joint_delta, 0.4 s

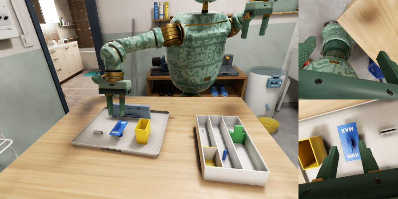R joints 127 106 -113 96 105 -99 63, 351 -656 115, 21 -17 -96, -66 -75 -1, 36. L joints 135 7 -96 86 163 -112 114, 411 -27 333, 0 0 -100, 0 -100 0, 110. Torso joints 302. Base. Camera 877 -757 424, -81 37 -45, 45 89 -7

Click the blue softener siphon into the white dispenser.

R496505487502483527491497 L500500500499500500500500 B500500500
